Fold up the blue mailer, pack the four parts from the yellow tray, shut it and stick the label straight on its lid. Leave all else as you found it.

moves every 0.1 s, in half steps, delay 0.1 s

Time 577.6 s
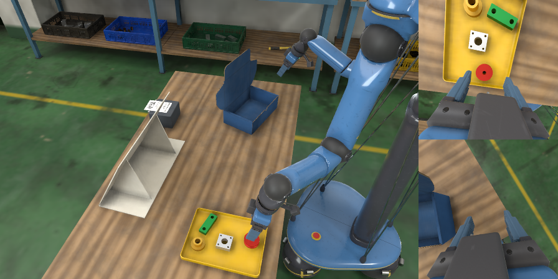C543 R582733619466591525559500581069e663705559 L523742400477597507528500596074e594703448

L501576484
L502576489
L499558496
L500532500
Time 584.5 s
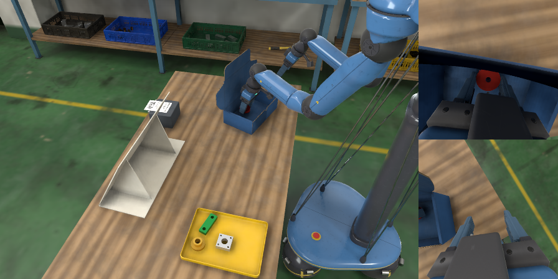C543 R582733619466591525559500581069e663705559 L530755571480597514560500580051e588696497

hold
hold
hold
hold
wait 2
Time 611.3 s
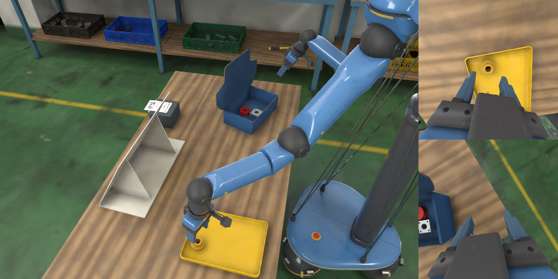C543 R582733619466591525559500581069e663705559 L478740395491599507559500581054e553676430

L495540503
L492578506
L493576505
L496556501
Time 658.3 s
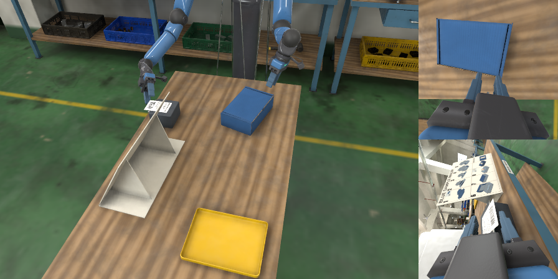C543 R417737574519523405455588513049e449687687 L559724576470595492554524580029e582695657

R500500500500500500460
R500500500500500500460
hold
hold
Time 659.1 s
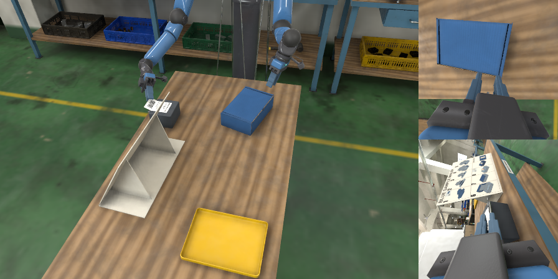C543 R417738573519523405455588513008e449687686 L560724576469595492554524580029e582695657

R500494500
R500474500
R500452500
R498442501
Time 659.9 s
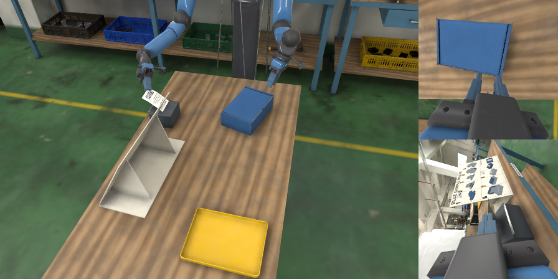C543 R417723574519524405455588513000e453692692 L559724576470595492554524580029e582695657

R570470500499504498500 L501502484502500496500
R590486501499506498500 L501504480504500495500
R602496500498508501500 L501504480504498495500
R605500501498508501500 L501504480504498495500
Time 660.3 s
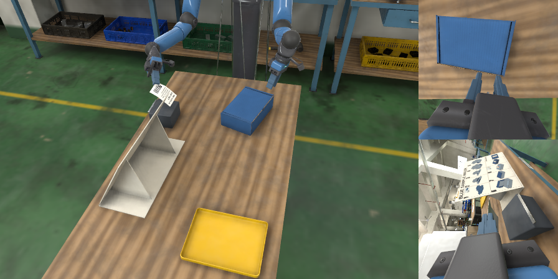C543 R431716574516524404456588515000e462697699 L559725573472596494555522581029e581693653

R606502502500508500500 L500504478504500495500
R605502501500508500500 L501504477504500495500
R605502501497506499500 L502504479504498495500
R605502501497506499500 L501504480504498495500
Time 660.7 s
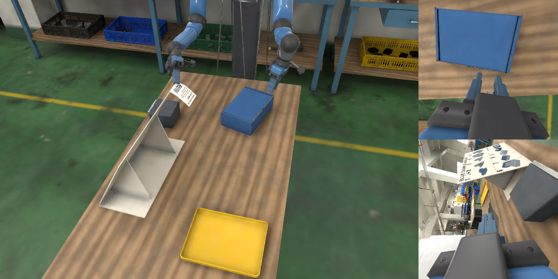C543 R454717574509524403456588518000e473702707 L560726569475597497555517582029e580689648

R603504502500508500500 L501504480504498495500
R599502503500506500500 L501502480504500495500
R592500503500506500500 L501504480504500495500
R588502500500506500500 L501504480504498495500
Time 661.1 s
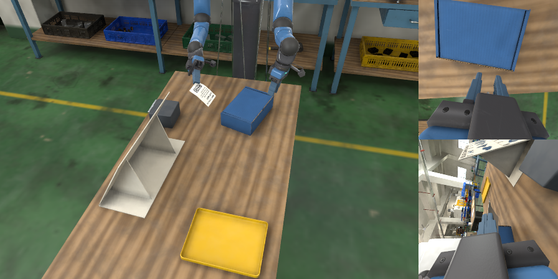C543 R477717575504523403457588519000e480703712 L560727564479598500555512583029e579685642

R588502500500506500500 L499502481504498495500
R590502501502506499500 L500502483502500496500
R596502502500506500500 L501504480502500496500
R600502501499506498500 L501506480504500495500
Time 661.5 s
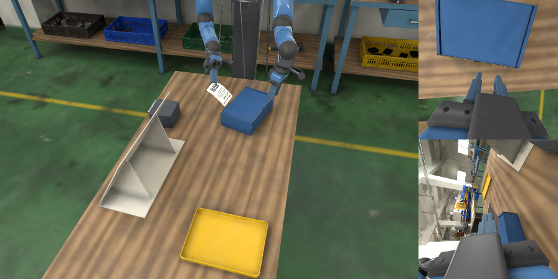C543 R496718575499524403458588522000e484703711 L560728560482598503554508584029e578681637

R603502502499508498500 L500504478504498495500
R603502502500508500500 L501502477504498495500
R605500501500508500500 L502502479504500495500
R593500502500506500500 L502504482504500495500
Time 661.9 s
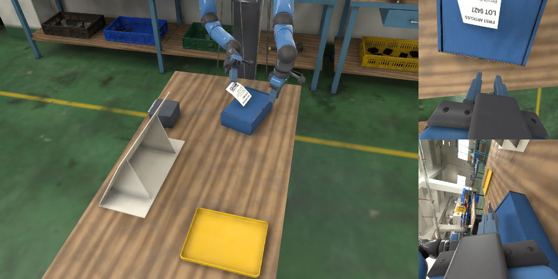C543 R519718576494523403459588524000e491701706 L560729555486599506554503584029e577674631

R552500501 L500502490
R513500501
hold
hold
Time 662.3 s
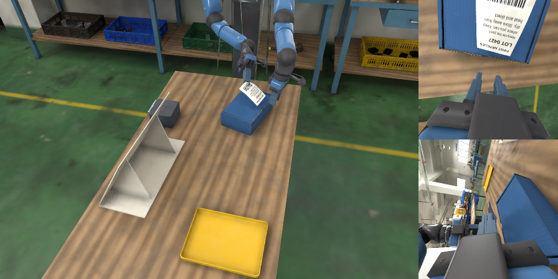C543 R531718576491523403460588525000e497699702 L561730552488599508554500584029e576670627

hold
R498520501
R498540504500502500500
R493546507
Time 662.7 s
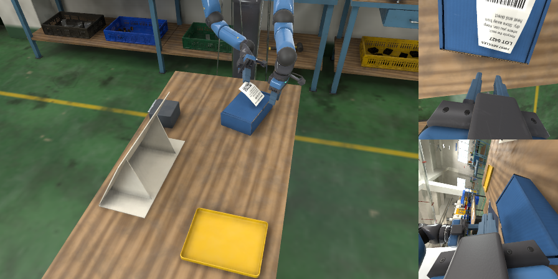C543 R531720576491523403460588525000e497699702 L560730553488599508554500584029e576670628

R488540508 L497500502
R487534509 L480508514499500498500
R488528508 L459516526498500497500
R490522507 L446522535497500495500
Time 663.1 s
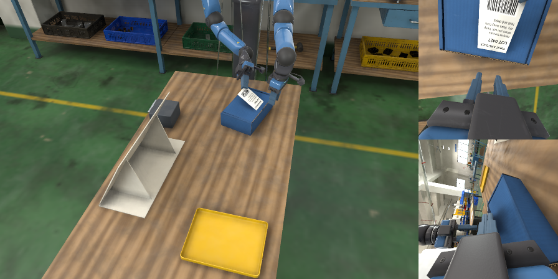C543 R529729578490523403460588525000e496699703 L559731553488599507554500584029e575671629

R493514505 L443524537495498493500
R495514503 L441526538497500495500
R497514502 L444526536497500495500
L467526523
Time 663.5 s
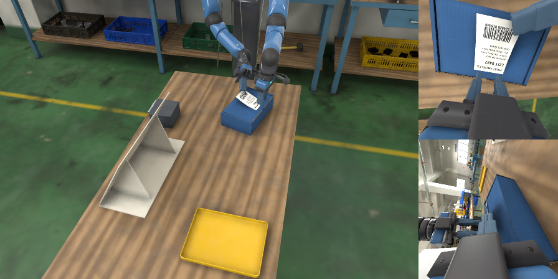C543 R527733579490523403460588525000e495700703 L546736561492600504554500584029e569678636

L490528507
L500528500
R500500500500502500514 L500526500
R500500500 L500518500
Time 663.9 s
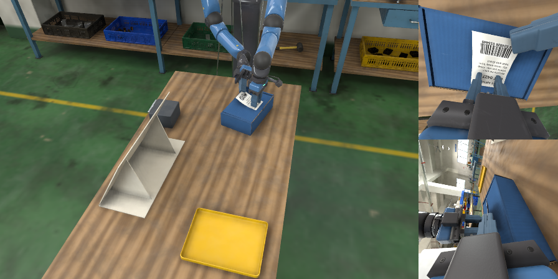C543 R527734579490523403460588525000e496700703 L542742564494600504553500585029e567680639

hold
hold
hold
hold
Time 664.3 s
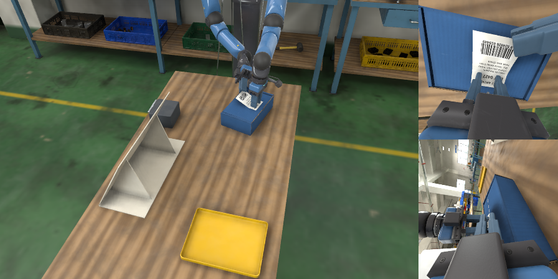C543 R527734579490523403461588525014e496699703 L542742564494600503553500585030e567680638

R498500504
R503494525
R504488548 L501516502
R492484552 L501510502
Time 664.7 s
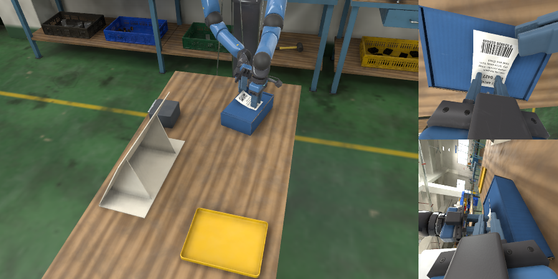C543 R527733582489523403461588525014e495700705 L542742564495600503553500585030e567680638

R476480543 L501502502
R469478540 L501494502
R471478539 L495486503
R482484527500500500500 L467484523
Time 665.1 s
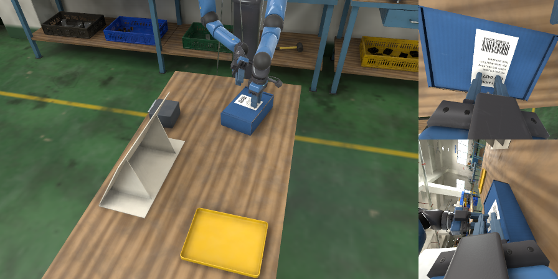C543 R523729592489523403461588526014e488704717 L542742564494600504553500585029e567680639

L444488538
L459502528
L485516510
L498522501
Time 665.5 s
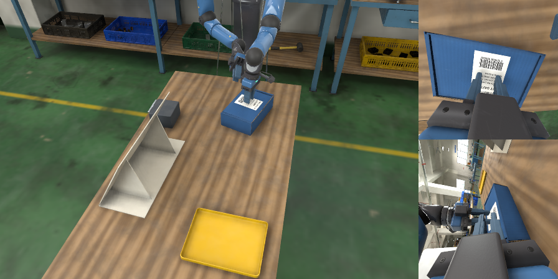C543 R521727596490523403461588526014e486704721 L534740569494600503553500585029e564682642

L501520497
L502518499
L502514499
L502500499
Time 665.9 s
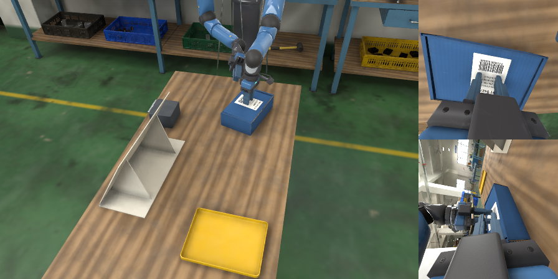C543 R521727596489523403461588525014e486704721 L533742569494600503553501585030e564682642

L497486502
L469482519
L447488536
L460502530
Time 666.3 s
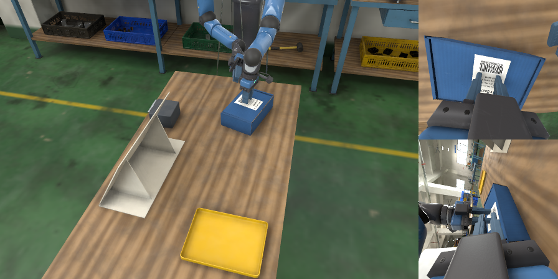C543 R521728595490524403461588526014e486704720 L531740570494600504553500585029e563683644

L486514512
L498520501
L501522497
L501518497
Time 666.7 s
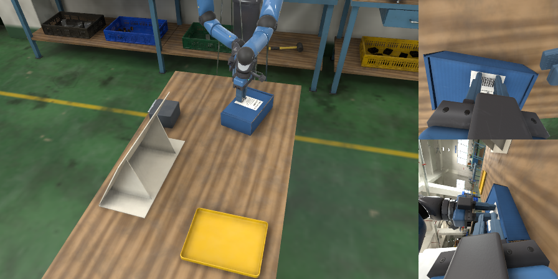C543 R521727596490523403461588526014e486704721 L525742575494600504553500585030e561684646

L502516496
L502502496
R495500496500500500511 L505486494501500502510
R485488506 L525468483506500508500
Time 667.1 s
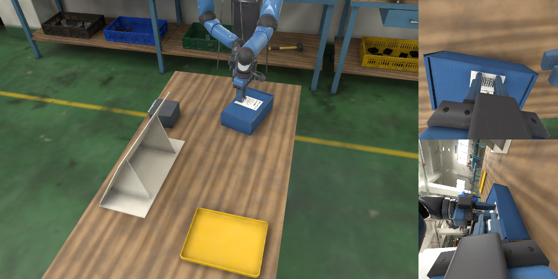C543 R521727596489523403461588526014e486704721 L525742575494600504553500585029e561684645

R473476521500500500523 L546456471510500518521
R468470527 L555454467512500521500
R467470525500500500529 L555454467512500518526
R464472522 L556456464512500518500
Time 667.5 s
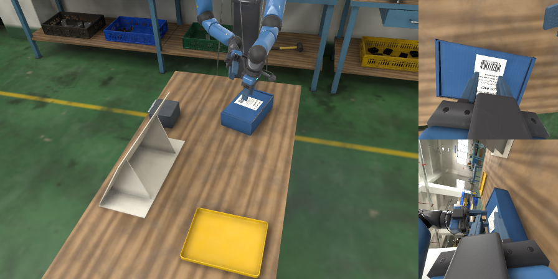C543 R516723599490524403461588526033e483705726 L534734569484598510553500585049e566681640

R461474522498500501512 L554458463512500518509
R463474520 L554458463512500518500
R469474522 L552460467512500518500
R481482515 L532474480508500512500
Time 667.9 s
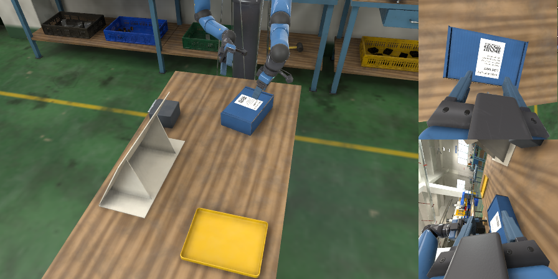C543 R508717604490523403460588525060e479705733 L546724561470594519553500585070e574672629

L511490495
R497498499
hold
R500500500
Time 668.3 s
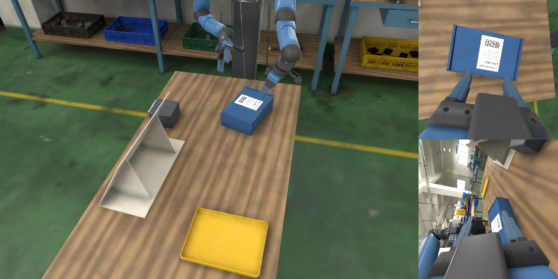C543 R505715606490523403460588525060e478705735 L550721559465591522553500585070e578667625

hold
L500500500
hold
hold
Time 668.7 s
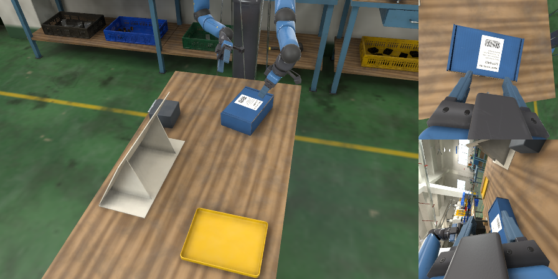C543 R505715606490523403460588525060e478705735 L550721559465591522553500585070e577667625

L497500499
hold
L500500500
hold
hold
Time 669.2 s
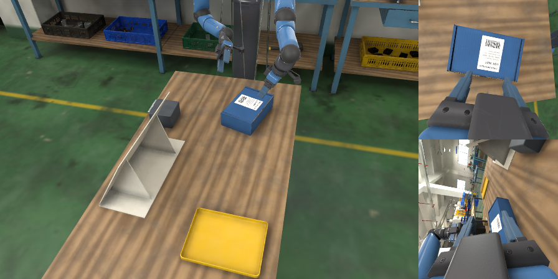C543 R505715606490523403460588525060e478705735 L550721558465591522553500585070e577667625

hold
hold
hold
hold
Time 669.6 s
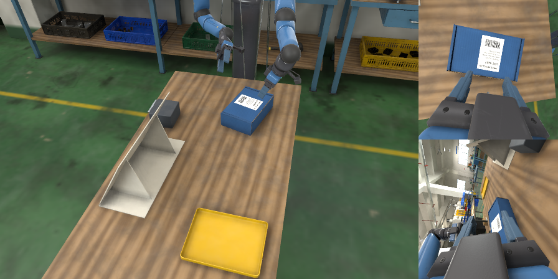C543 R505715606490523403460588525060e478705735 L550721558465591522553500585070e577667625

hold
hold
hold
hold
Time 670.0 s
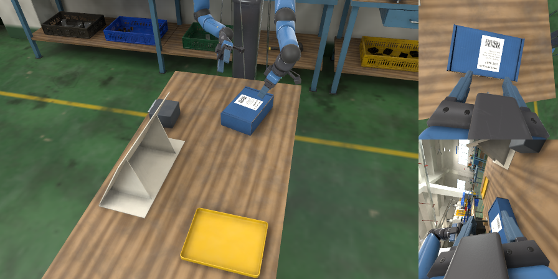C543 R505715606490523403460588525060e478705735 L550721558465591522553500585070e577667625

done
